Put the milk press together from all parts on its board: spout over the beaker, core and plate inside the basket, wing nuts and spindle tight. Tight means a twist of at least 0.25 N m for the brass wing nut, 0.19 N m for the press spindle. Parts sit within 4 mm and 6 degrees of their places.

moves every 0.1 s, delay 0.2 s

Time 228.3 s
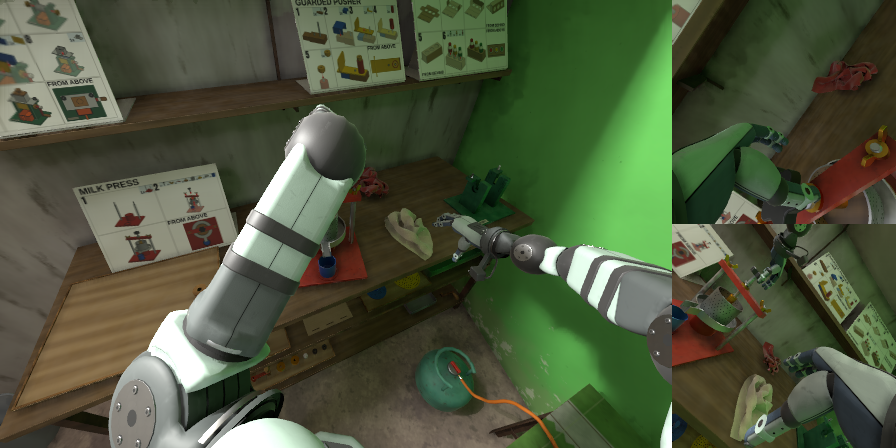C544 R571612357485591538465459584081t513490603i518589604m503590605r489590602e571542264 L489597407501600501532500405067t518501604i520422605m505421605r492466555e497529313 E537544

L476500521t494497500
L490500529t497495501
L504500531t501495501
L519500524t503495501
L529500514t506495501
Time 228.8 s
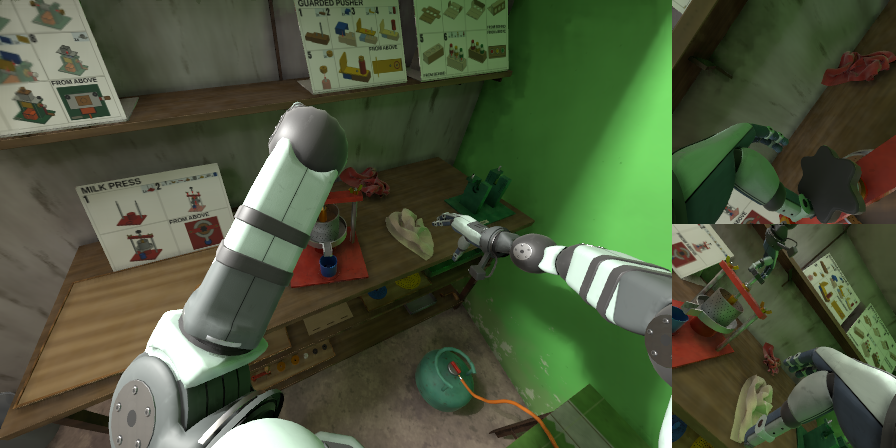C544 R572611357485591538465459584081t513490603i518589604m503590605r489590602e573543264 L480597416501600500532499405069t506503603i520422605m505421605r492466555e491533321 E537544

L534501497t507497501
L531501483501500500500t508501501
L521503471t507505500
L505502466t502508499
L488500469t499508499
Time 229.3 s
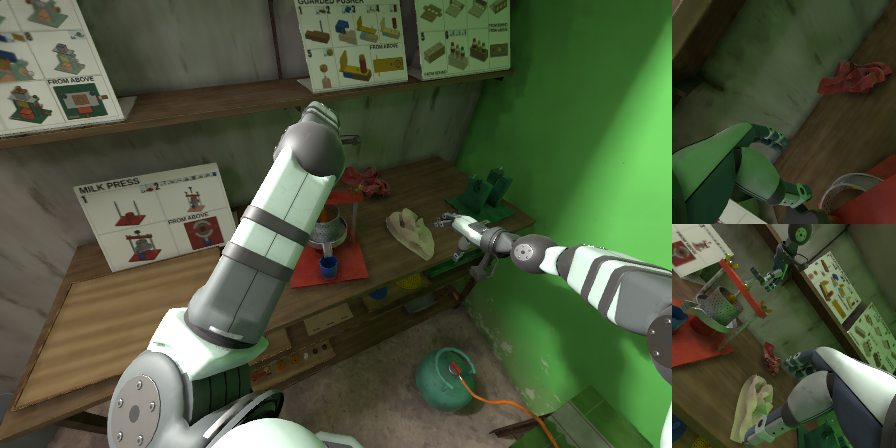C544 R572612356485591538466459585081t513490603i518589604m503590605r489590602e572542263 L492598415501600500532500405059t515493605i520422605m505421605r492466555e496534317 E537544

L477500477t497507499
L477501488t495505499
L483501495t494501500
L490501495t494498500
L496500492t495496500
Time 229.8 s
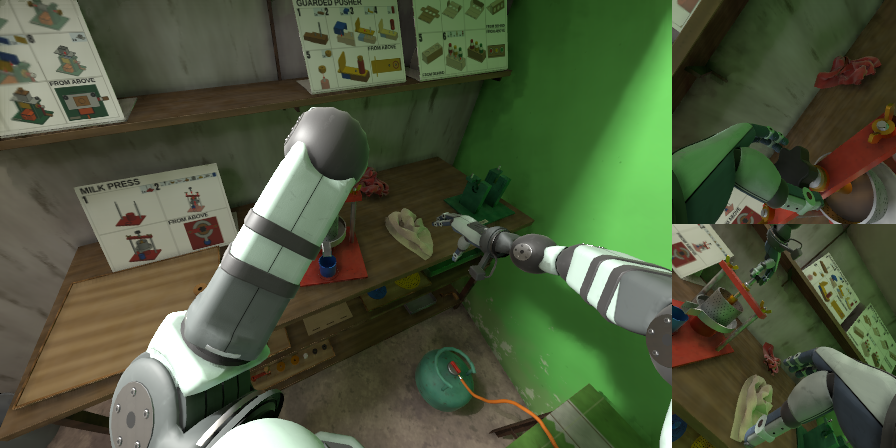C544 R572611357485591538465459584081t513490603i518589604m503590605r489590602e572543264 L486598405501600501532500405071t517505604i520422605m505421605r492466555e498528312 E537544

L499499493t496495500
Lt500497500
Lt501499501
L501499498
Lt501500500
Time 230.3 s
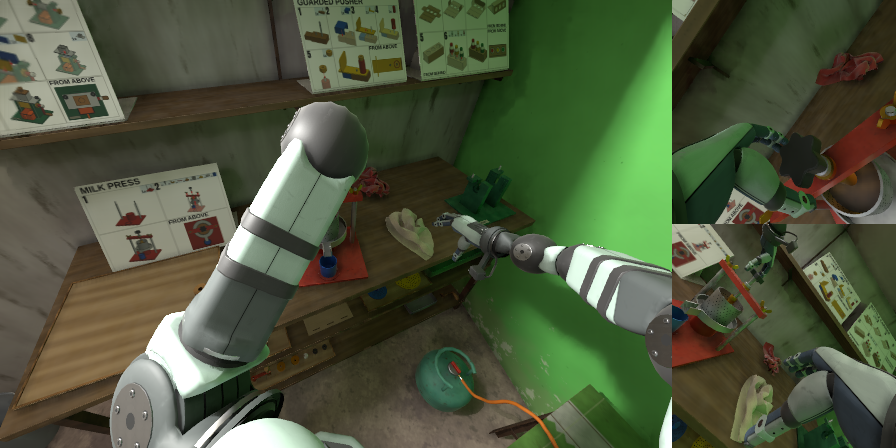C544 R572612357485591538465459584081t513490603i518589604m503590605r489590602e572543264 L484599403501600501532500405066t512501604i520422605m505421605r492466555e498527311 E537544

L506497498
L510494498
L512492498
L511493497
L507495497
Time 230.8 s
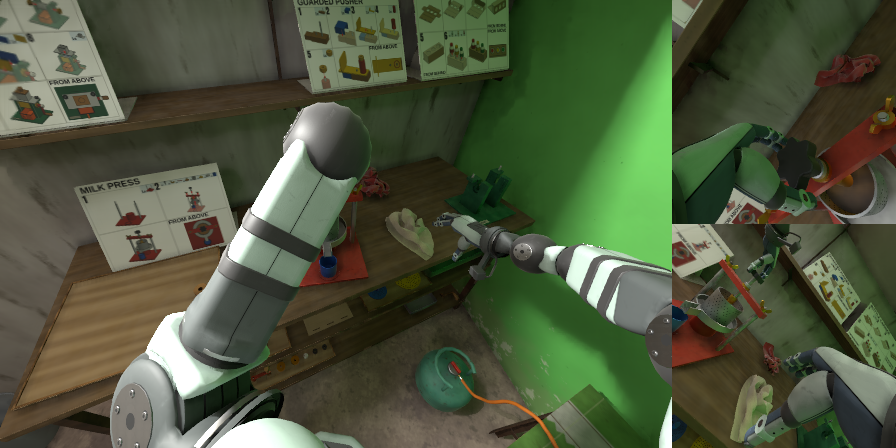C544 R572612357485591538465459585081t513490603i518589604m503590605r489590602e572543264 L487597403501600500532500405066t512500604i520422605m505421605r492466555e499527310 E537544

L504497498
hold
hold
hold
L501499499500499500500t500495500i500504500m500504500
Lt500493500i500505500m500505500
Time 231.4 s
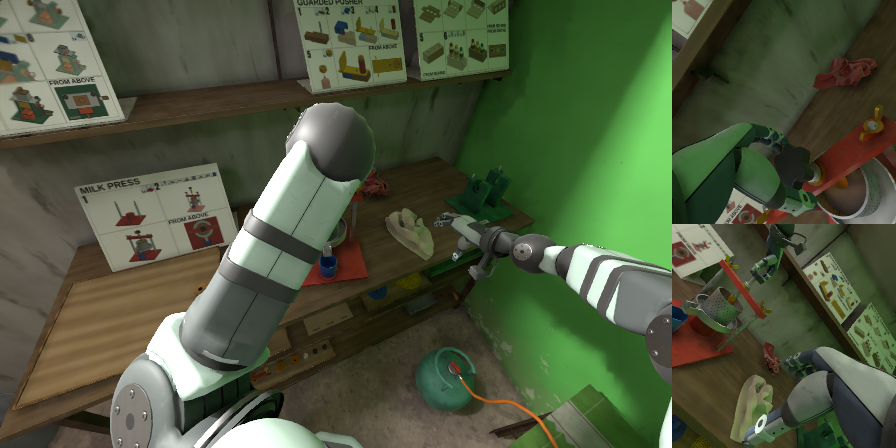C544 R572612357485591538465459585081t513490603i518589604m503590605r489590602e572543264 L489596403501600500532500405066t512500604i520422605m505421605r492466555e500527309 E537544

L501499498500498501500i500505500m500505500
L500499498t500494500i500505500m500505500
Lt500494500i500505500m500505500
Lt500495500i500505500m500505500
Lt500500501i500505500m500505500
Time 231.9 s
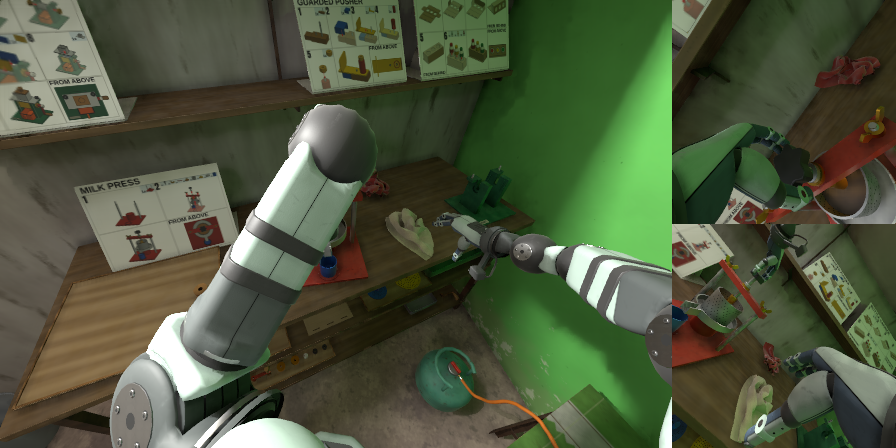C544 R572612357485591538465459584081t513490603i518589604m503590605r489590602e572543264 L489596403500600500534500406052t512493604i520428605m505428605r492466555e500527309 E537544

Lt501492500
Lt502473495i499512499m500511498r500500498
Lt504456485i498520496m500519494
Lt505453481i498523495m499522493r500500497
Lt505453481i497526494m499524492
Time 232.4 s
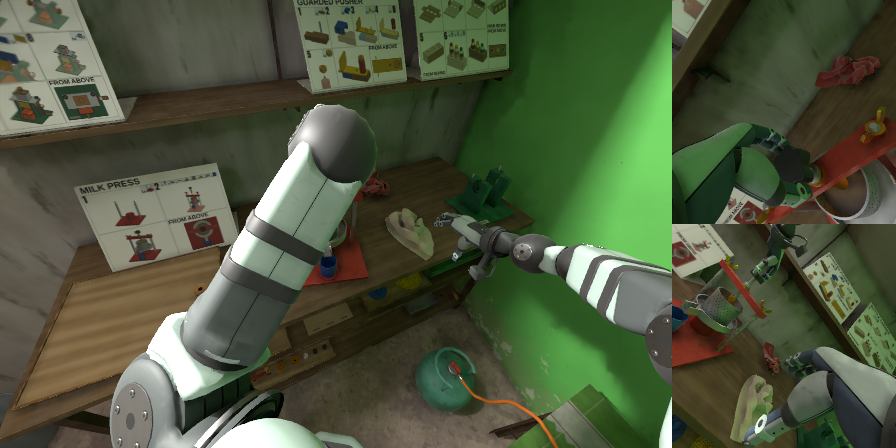C544 R572612357485591538465459584081t513490603i518589604m503590605r489590602e572543264 L489596403500600500534500406046t513490604i520431605m505431605r492466554e500527309 E537544

Lr500500498
Lt505454480r500500498
Lt505453480r500500498
L500499498501501500500
L500499499501505500500r500500498e502503502
L499499499500509500500
L499499499500514501500
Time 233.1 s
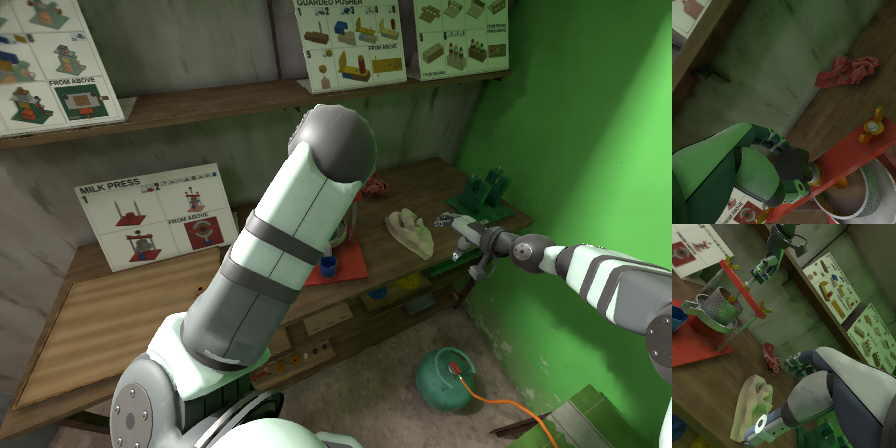C544 R572612357485591538465459584081t513490603i518589604m503590605r489590602e572543264 L490596403500600501533501405045t512489605i519431605m505431605r492466550e500527309 E537544

L499499499500516501500r500499499
L500499499501517501500
L500499499501518500500
L500499499500519500500
L500499499500518501500t501453480r500499499
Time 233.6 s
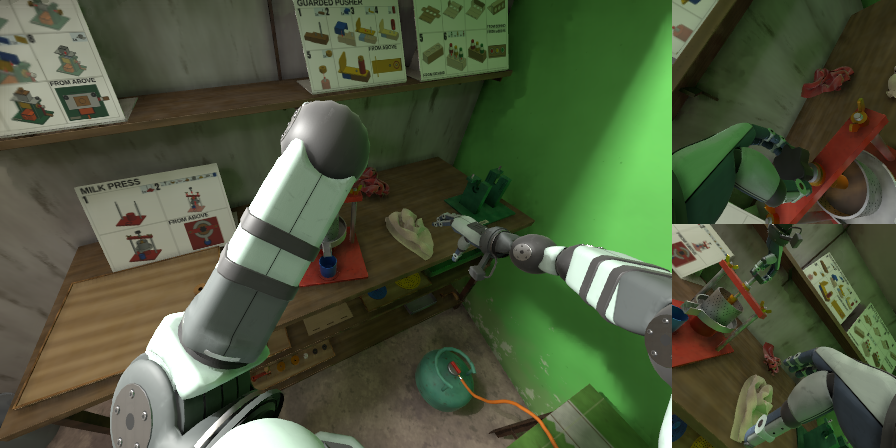C544 R572612357485591538465459584081t513490603i518589604m503590605r489590602e572543264 L490596403499600501507501400044t514489605i519431605m504432605r492465548e497526311 E537544

L500499499501518501500
L500499499501518501500
L500499499501518501500
L500499499500518501500t498453479r500499499
L500499498500516500500
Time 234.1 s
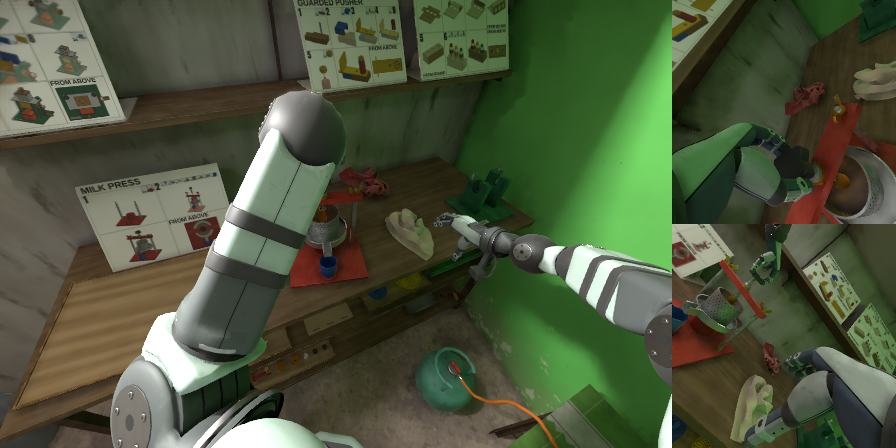C544 R572612357485591538465459584081t513490603i518589604m503590605r489590602e572543264 L489596403498600501476500403044t517489605i518431605m504433605r492464547e490525314 E537544

L500499498500513500500t496453479
L501499498501508500500
Lt492454479i501528493
L501499498500503500500
Lt490454479
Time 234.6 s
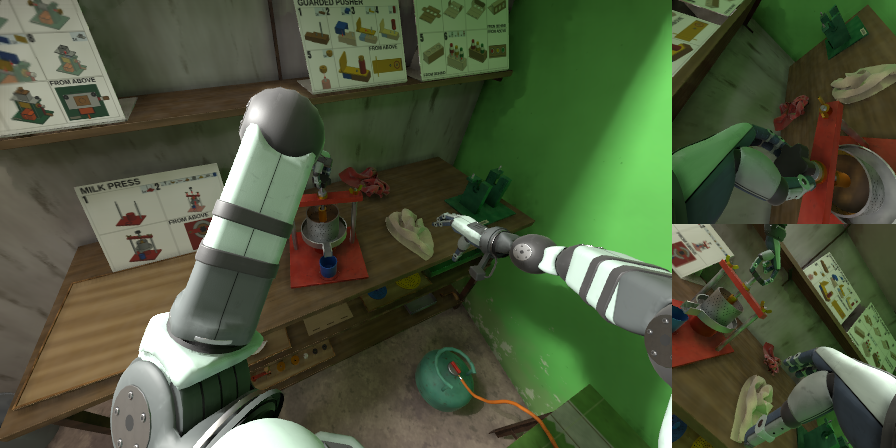C544 R572612357485591538465459585081t513490603i518589604m503590605r489590602e573543264 L489596403498600502458501409043t521488604i517431605m503434605r492463546e487525316 E537544

hold
L501499498t489453479i500527493
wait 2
Lt492474494i500514498m501511497
Lt501500500i500500501m500501500
Lt500501500i500499500m500499500
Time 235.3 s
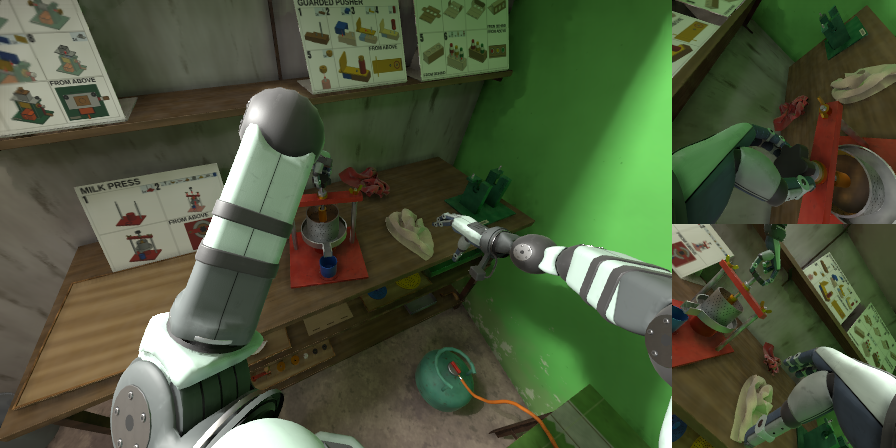C544 R572612357485591538465459584081t513490603i518589604m503590605r489590602e573543264 L489596403498600501458500409044t520489604i518430605m503434605r492463546e486525317 E537544

L501499498
Lt499500500i500499500m500499500
Lt499500500m500499500
Lt499503499i500495500m500495500
Lt495508500i501492500m501492500r500501504
Lt494510500i501490500m502490500
